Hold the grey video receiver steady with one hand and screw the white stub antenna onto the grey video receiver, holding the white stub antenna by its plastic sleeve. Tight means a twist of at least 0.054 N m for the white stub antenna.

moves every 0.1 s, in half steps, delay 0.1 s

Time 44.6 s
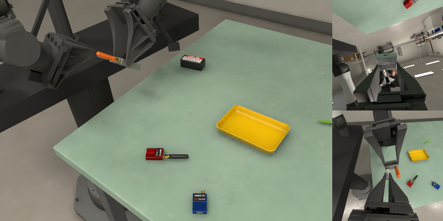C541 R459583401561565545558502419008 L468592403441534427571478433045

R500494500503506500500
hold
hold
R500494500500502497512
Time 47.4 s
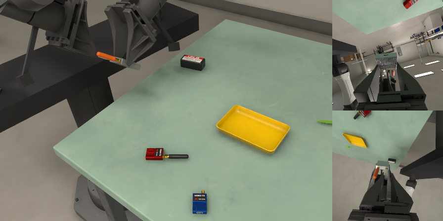C541 R458584400562564545423539550020 L468592403441534426571478433045

R501496501437436453500
R500496503456456468488
hold
hold
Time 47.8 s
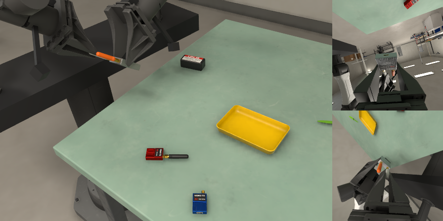C541 R459584400562564545425565510009 L468592403441534427571478433045

R496500502497498497497
R496500502512512508500
R494502500536540528500
R493502499563566547500
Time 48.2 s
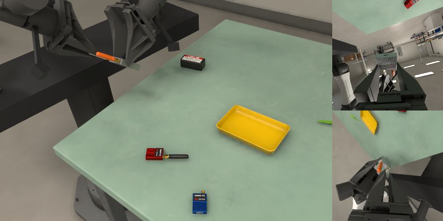C541 R459584401562564545423561520009 L468592403441534427571479433045

R496502499580584561500
R496500502589592566500
R497500503592596569500
R497498506592596569500
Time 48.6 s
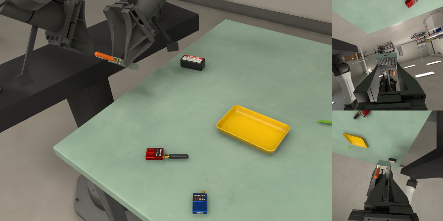C541 R458584400563564544437509577009 L468592403440534427570479432045

R497496506593596570500
R500496506595596569500
R500494506595596569500
R502494507596596567500
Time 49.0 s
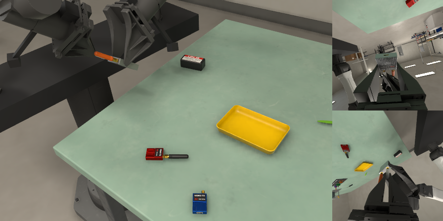C541 R457584401562565543487454588009 L468592404440534427570479432045

R502492507596596567500
R505490507596596567500
R505490507597596566500
R505492507597596566500
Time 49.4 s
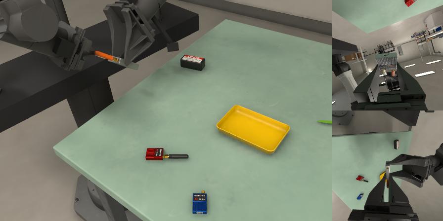C541 R457584401562566543559425531009 L468591403440533427570478432045

R506492505599598564500
R506492505596598564500
R504490504593598564500
R504490501589592560500
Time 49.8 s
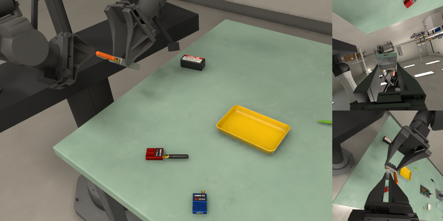C541 R458584401561566544578460452009 L468592403441533427571478433045

R503490500578582554500
R503492500560562539500
R501492499535536521500
hold
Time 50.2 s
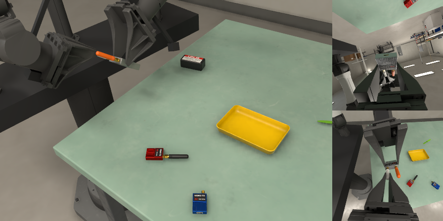C541 R459583401561565545556504417009 L468592403441533427571478433045

hold
hold
R499492501500502497512
hold
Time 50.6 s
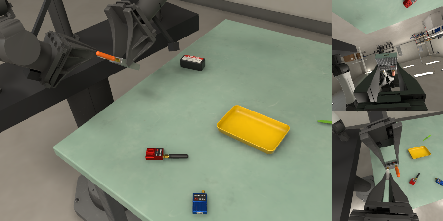C541 R459583401561565545555506417009 L468592403441533426571478433045

R500492503
hold
R499494501485486486500
R497494503459456468500
